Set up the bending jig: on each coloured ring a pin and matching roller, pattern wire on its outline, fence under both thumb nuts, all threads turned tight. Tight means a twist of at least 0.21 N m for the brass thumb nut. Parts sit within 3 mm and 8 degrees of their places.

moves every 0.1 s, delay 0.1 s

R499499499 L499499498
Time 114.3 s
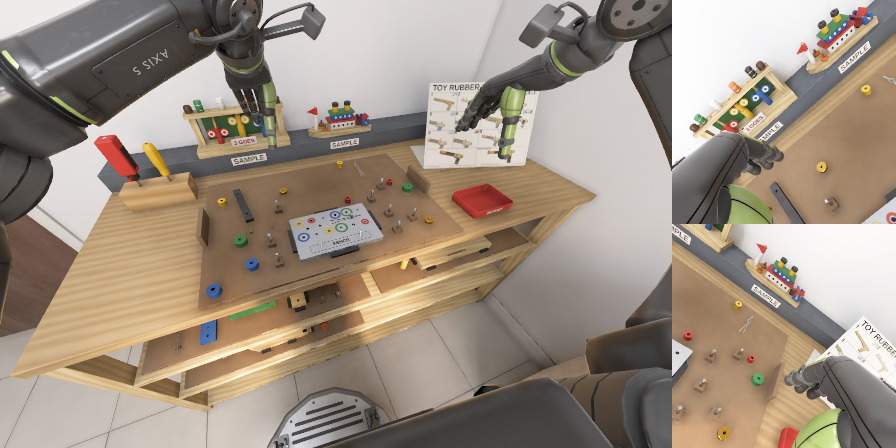C546 R569549351499600500478500598096t515488623i521606624m504606625r487607622l472604602e616549287 L465549364501600500522500403096t515512623i521394624m504394625r487393622l472396602e416526290 E486546

B502496501
B508487505
B516475510
B523465514
R504502504 B528456517
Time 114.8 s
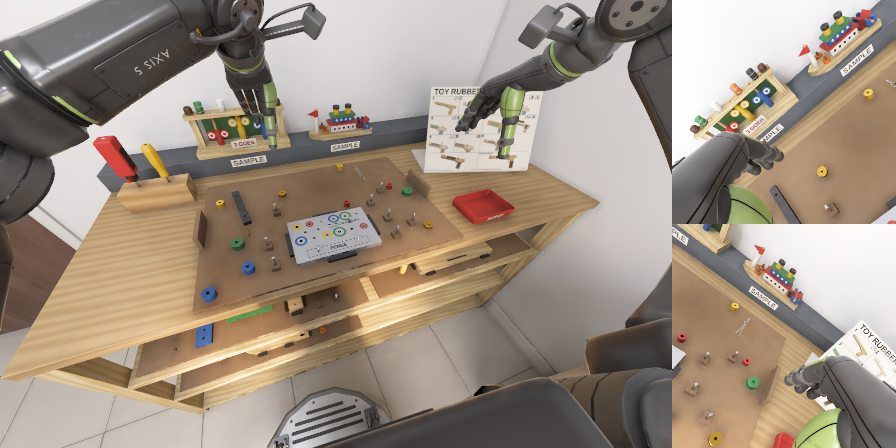C546 R569548352500600500478500598096t515488623i521606624m504606625r487607622l472604602e616549287 L466549364501600501522500403096t515512623i521394624m504394625r487393622l472396602e417526291 E486546

B531452519
B531452519
B530454518
B526461515
B519470512
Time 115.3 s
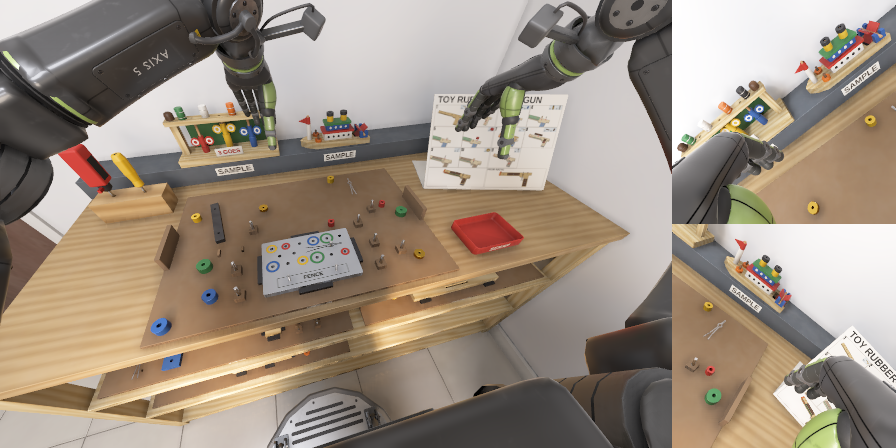C546 R569549351499600499478500598096t515488623i521606624m504606625r487607622l472604602e614549284 L465550363501600500522500403096t515512623i521394624m504394625r487393622l472396602e414526288 E486546

B512481507
hold
hold
R497497496
hold
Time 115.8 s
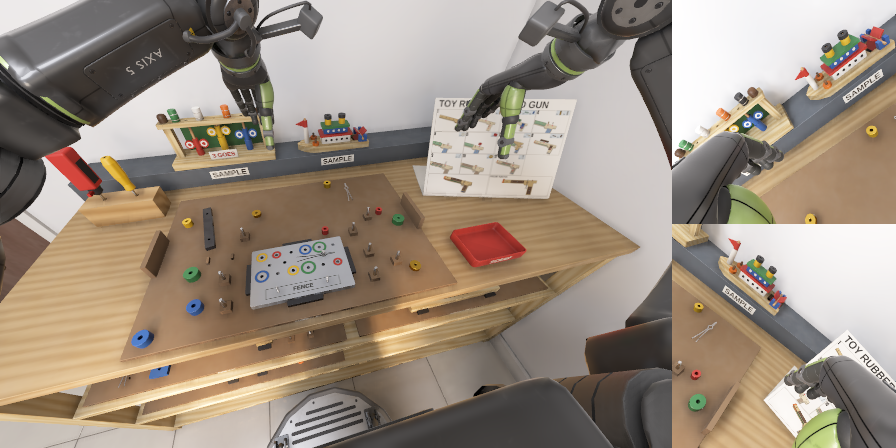C546 R568548351499600500478500598096t515488623i521606624m504606625r487607622l472604602e616548287 L465549363501600500522500403096t515512623i521394624m504394625r487393622l472396602e415526289 E486546

hold
hold
hold
hold
hold
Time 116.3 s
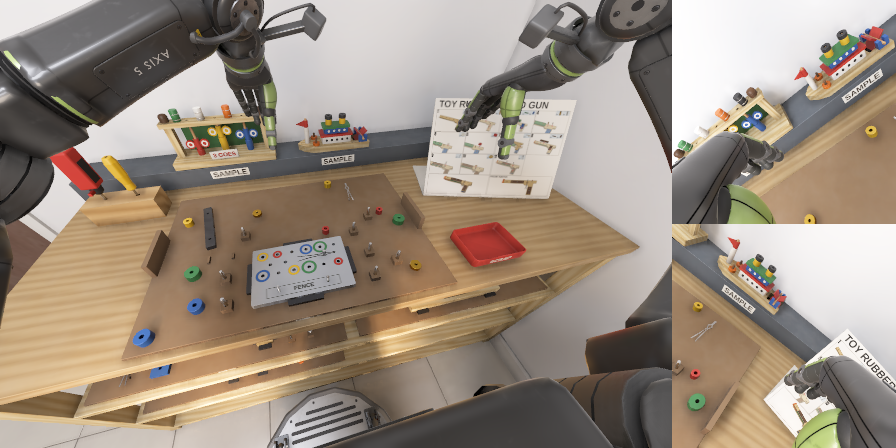C546 R569549351499600499478500598096t515488623i521606624m504606625r487607622l472604602e616549287 L465550363501600500522500403096t515512623i521394624m504394625r487393622l472396602e416526290 E486546

hold
E503500
E518500
E540501
E555501
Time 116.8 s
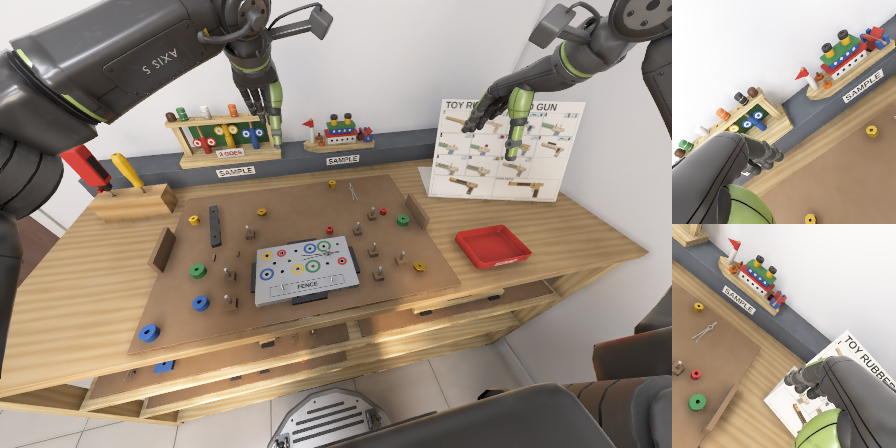C546 R574549348499600500482500598096t515488623i521606624m504606625r487607622l472604602e618549282 L471549365501600500518500402096t515512623i521394624m504394625r487393622l472396602e419526293 E489546

E549501
hold
hold
hold
hold
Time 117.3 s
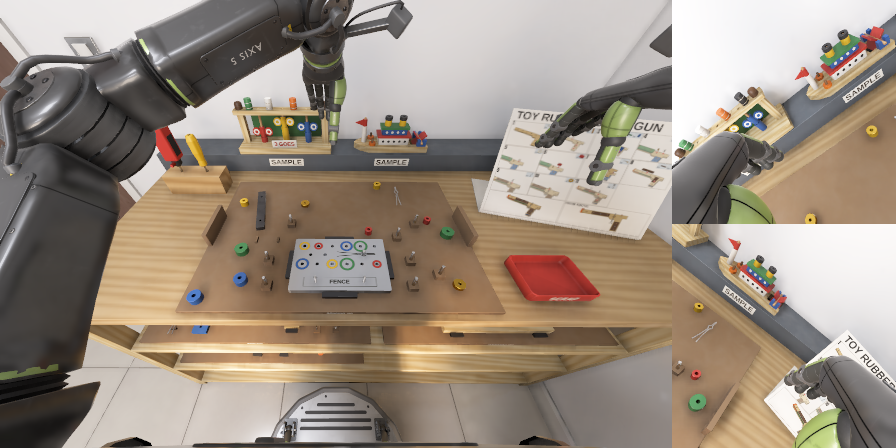C546 R596549331499600500502500600096t515488623i521606624m504606625r487607622l472604602e627549258 L498549367501600500499500400096t515512623i521394624m504394625r487393622l472396602e433526307 E500546

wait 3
Lm500501500
Li498500500m500515500r500508501l500501501
Li496500500m500547485r500538496l502520507
Li495500500m501555465r502563471l505552499
Lm502543453r502555450l507563471
Li498500500m502519463r502528451l505543452
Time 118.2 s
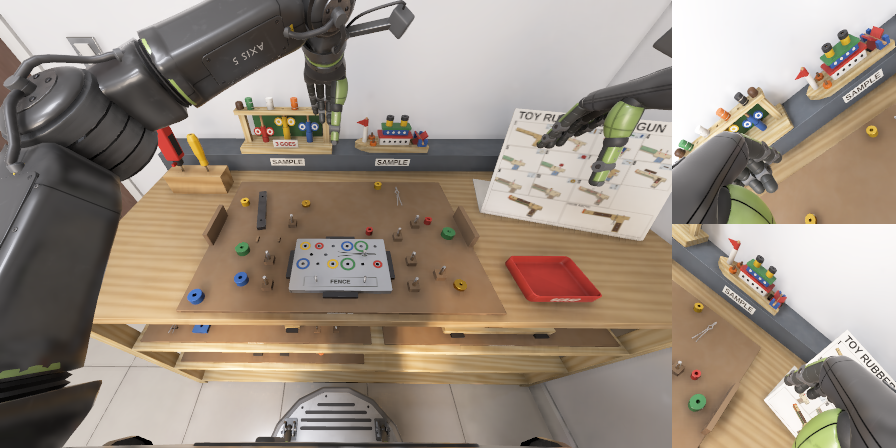C546 R596549331499600500502500600096t515488623i521606624m504606625r487607622l472604602e627549258 L498549367501600500499500400081t515512623i518394624m504438611r487432617l473418609e433526307 E500546

Lr501506472
Ll501500484
Lr500499497l501500498
Rm500499500 Lr500500498l501500498
Ri498500500m500485500r500492501l500499501 Ll500499497
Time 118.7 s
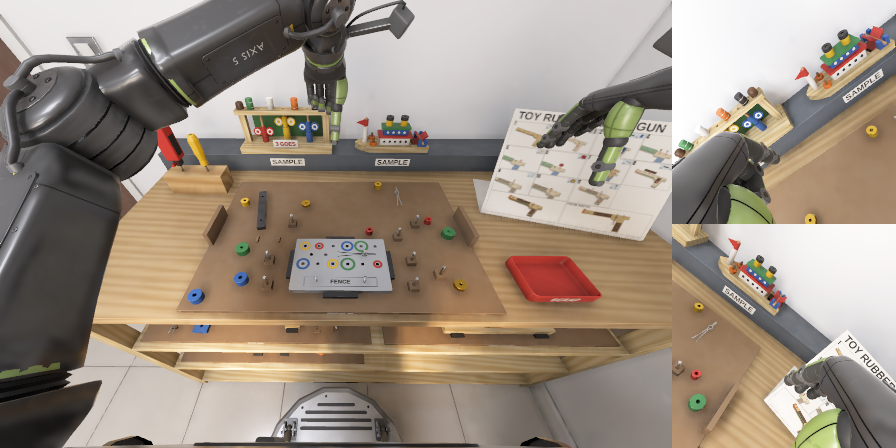C546 R596549331499600500502500600096t515488623i521606624m504606625r487607622l472604602e627549258 L498549367501600500499500400072t515512623i516395624m506457575r490460567l479462563e433526307 E500546

Ri496500500m500453485r500462496l502480507 Lr500500499
Ri495500500m501444465r502437471l505448498
Rm502457453r502445450l507437471
Ri498500500m502481463r502472451l505457452
Rr501495472l503484462
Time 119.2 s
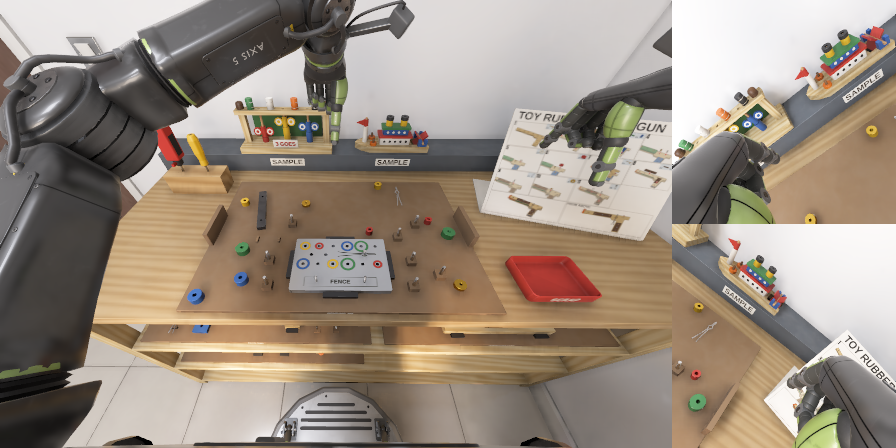C546 R596549331499600500502500600072t515488623i516604624m505546586r489541585l478543590e627549258 L498549367501600500499500400072t515512623i516395624m506457575r490460566l479461560e433526307 E500546

Rl500499484
Rr500501497l501500497
R494504498t500511501i499489501r500500498l500501496 L495503497500501500500t500489501i499511501
R486512496500499500500 L489509494500504500500t500488501
R476521493t500514501i500487501 L480517492500507500500t500487501i500513501
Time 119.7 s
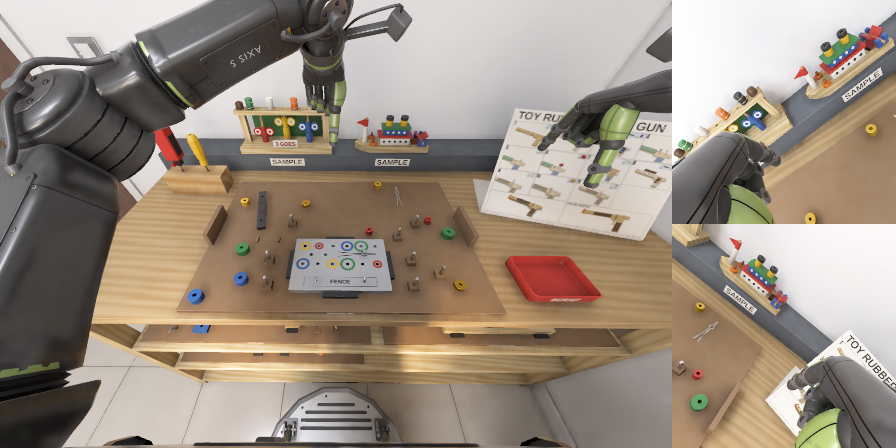C546 R594551331499600500502500600063t515493624i515599625m506543575r490540567l479538561e627549257 L497551367501600500497500400063t515507624i515401625m506457575r490460566l479461560e432526307 E500546

R467530491500498500500t500512500i500487500 L472524489500510500500t500488500i500513500
R462535490500497500500t500513500i500487500 L467530486500512500500t500487500i500513500
R461537490501497500500t500513500i500488500 L467531485500513500500t500488500i500512500
R461537490501497500500t500512500i500488500 L468531485500513500500t500488500i500512500
R462537489500497500500t500510500i500488500 L469530486499512500500t500489500i500512500
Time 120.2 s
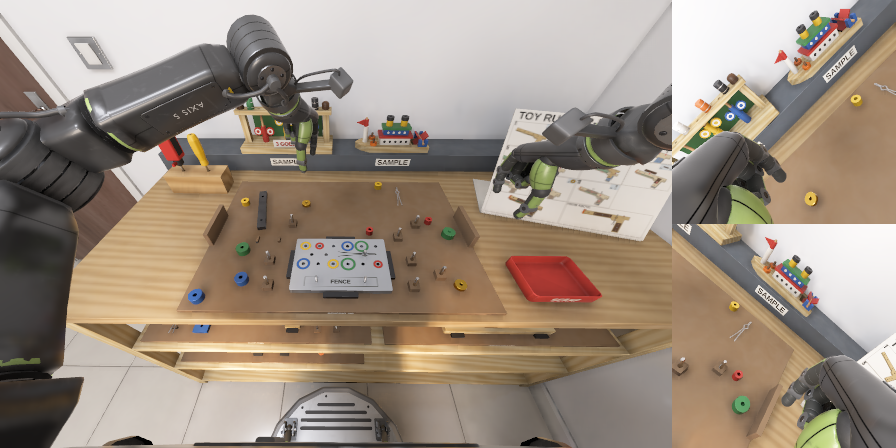C546 R576569327500600500498500600034t515513624i515580625m506543575r490540566l478539560e628553255 L482566361500600501476501403034t515488624i515420625m506457575r490460566l479461560e412537305 E500546

R463537490500498500500t500509500i500488500 L473525488499510500500t500491500i500512500
R462537490500498500500t500509500i500489500 L479519491500507500500t500491500i500511500
R467532491500497500500t500509500i500495500e492507517 L488510494500504500500t500491500i500505500
R475524493t500503500e494507514 L495504497t500494500i500503500
R485514495t500508498i501490497m500500499r500500499l500501499 Lt500493498i501509498m500500499r500500499l500500499
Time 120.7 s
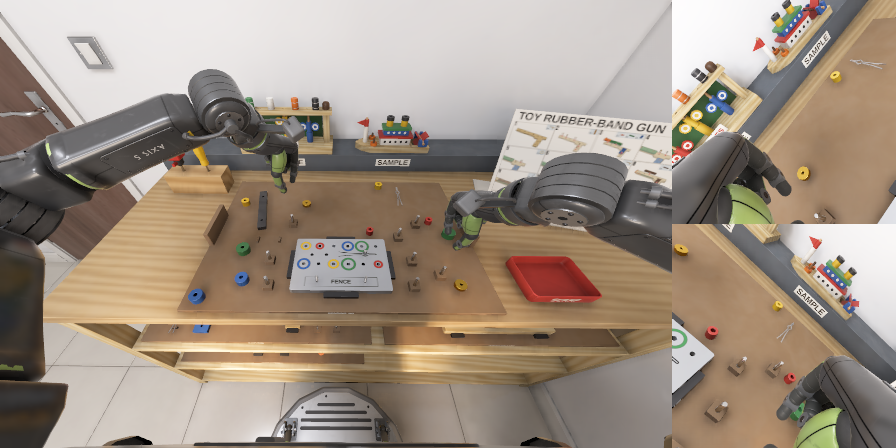C546 R558589322500600500493500600013t515526625i515565625m506543575r490540566l478539560e626558262 L471577356500600500463500407013t515474625i515435625m506457574r490460566l479461560e397546298 E500546

R494505497t500504500i500498500m500501500r501500500l501500500 Lt500497500i500502500m500499500r501500500
Rt500509498i501491498m500500499r500500499l501500499 Lt500491498i501509498m500500499r500500499
Rt500500501i500503502m500500501r500500501l500500501 Lt500500501i500497501m500500501r500500501
Rt501507498i501493498m500500499r500500499l500500499 Lt501495499i501506499m500500499r500500499
Rt500497501i499505501m500500501r500500501l500500501 Lt500503501i499495501m500500501r500500501
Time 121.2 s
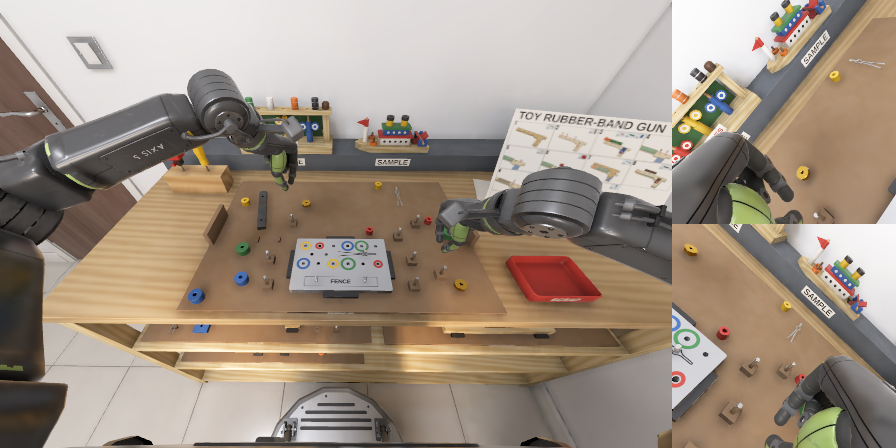C546 R555591321500600500493500600003t515533624i516559625m506543574r490540566l479539559e624559265 L471577356500600500463500407003t515467624i516441625m506457574r490460566l478461559e396546298 E500546

hold
R500498499 L499498498i499495501
hold
Rm500500499 L499498499
hold
hold
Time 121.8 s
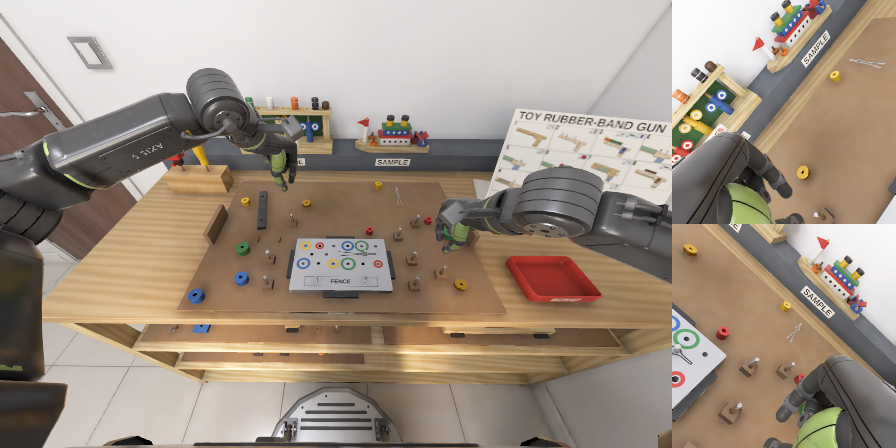C546 R555591321500600500493500600007t515531624i515563625m506544575r490540567l479539560e624559265 L471576356500600500463500407007t515469624i515437626m506456575r490460566l478461559e396546298 E500546

R503499509500501500500 L509501493500501500500
R506498520500502500500 L519503487
R510499531500504500500 L529506482500502500500
R514499540500505500500 L536508478500502500500
R516499544500506500500 L540509475500503500500
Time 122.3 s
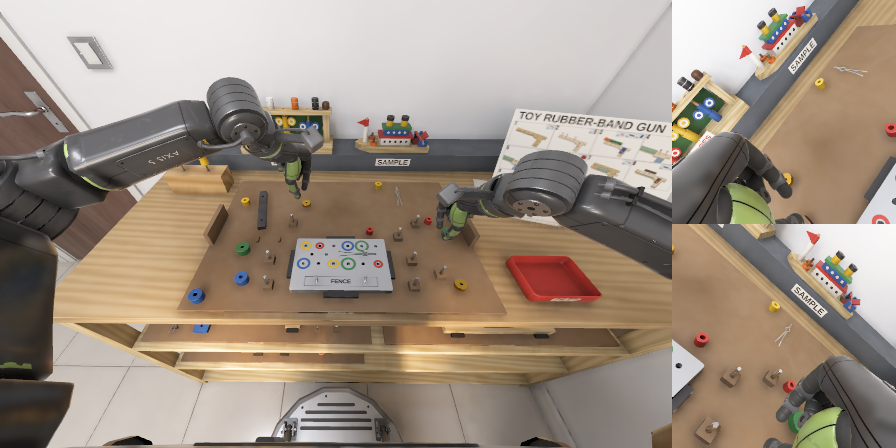C546 R559591332500600500497500600007t515531624i515563625m506544574r490540567l479539560e623560268 L481579350500600500461500408007t515469624i515437626m506456575r490460566l478461559e400546300 E500546

R515499545501506500500 L542509474500503500500
R515501545501506499500 L542509474500502500500
R514505542501506499500e488500518 L541509474500502500500
R511516532501505500500 L540508474500503499500
R507524521501504500500 L540508474500503499500
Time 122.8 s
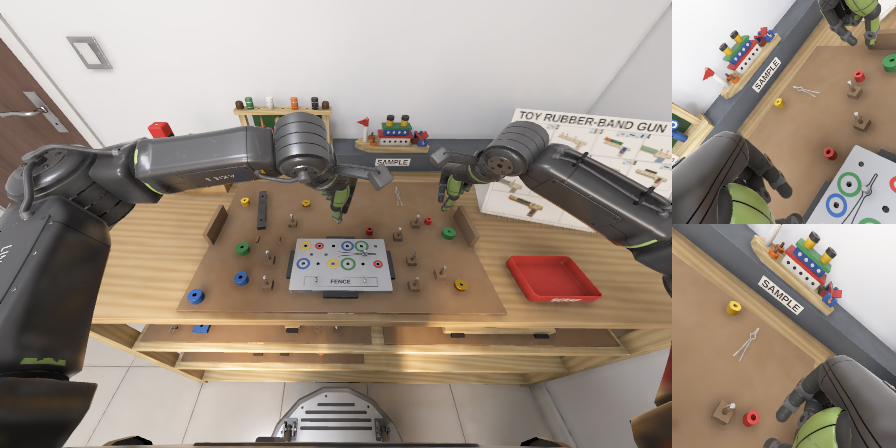C546 R567593357500600500508500600007t515531624i515563625m506544574r490540567l479539560e617562277 L504584336500600500457500410007t515469624i515437626m506456575r490460566l478461559e415546308 E500546

R503521510501503499500 L541508474500503500500
R500513502501502499500 L541508475501503500500
R499506499 L540508475
L540509474500502499500
L539513475500503500500
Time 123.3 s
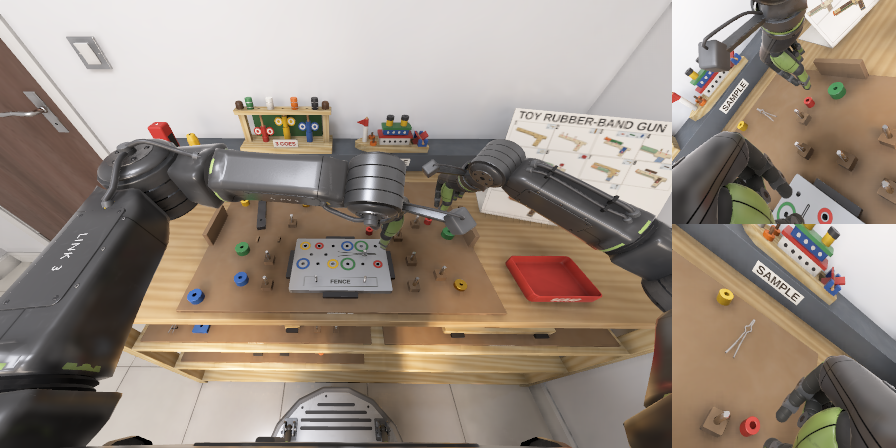C546 R569602361500600500512500599007t515531624i515563625m506544574r490540567l479539560e615565279 L527589322500600500453500412007t515469624i515437626m506456575r490460566l478461559e437546312 E500546

L537517477500503500500
L527524483500503499500
L517530488
L507524494500501499500
L501515497
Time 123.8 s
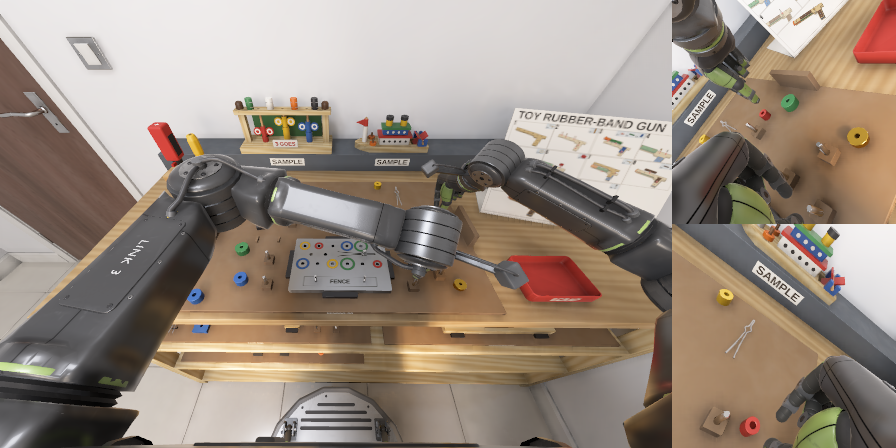C546 R569602361500600500512500599007t515531624i515563625m506544574r490540567l479539560e614565279 L542602313500600500448500414007t515469624i515437626m506456575r490460566l478461559e454551312 E500546

L499506498
hold
hold
hold
L500506500
L500512500
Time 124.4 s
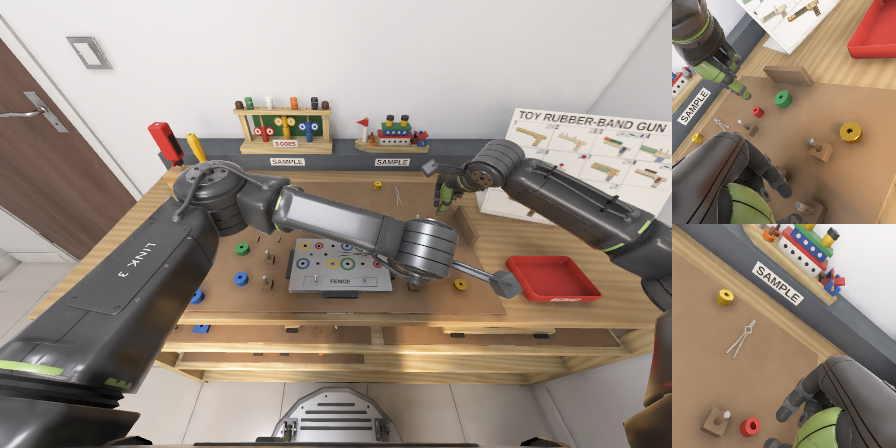C546 R569601361500600500512500599007t515531624i515563625m506544574r490540567l479539560e615565279 L543605312500600500448500414007t515469624i515437626m506456575r490460566l478461559e455553312 E500546

L500512500e502516499
L499509500e502515499
L499505499e499508500
Le500503500
hold
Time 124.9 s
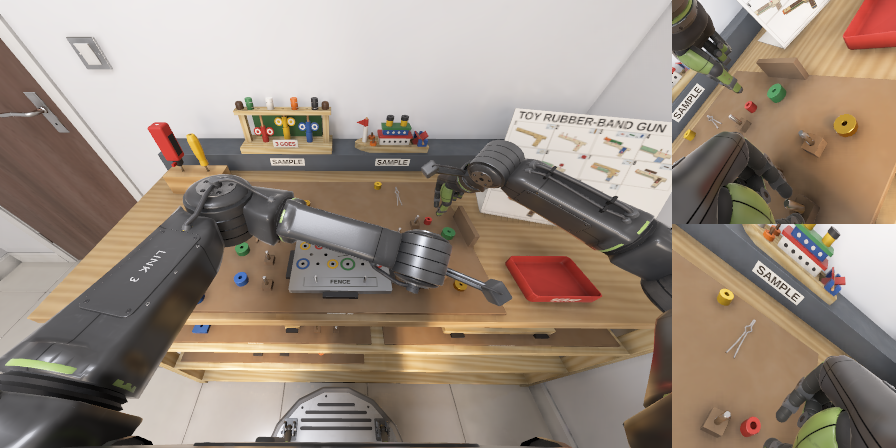C546 R569602361500600500512500599007t515531624i515563625m506544574r490540567l479539560e615565279 L543611313500600500448500414007t515469624i515437626m506456575r490460566l478461559e455559312 E500546

L499499499t500495500i501505500
hold
Lt500495500i501506500
Lt500495500i500506500
Lt500496500i500505500
